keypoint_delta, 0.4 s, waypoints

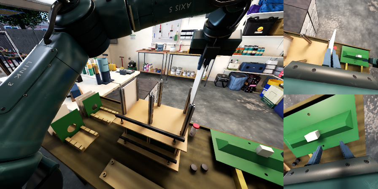R 625 414 193, 0 100 0, 86 0 -51, 57. L 226 89 359, 24 82 52, 91 0 -42, 4. Base. Head 19 31. Camera 570, 0 51 86, 100 0 0

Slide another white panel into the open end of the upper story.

R500500500 L504549510495515478487515482
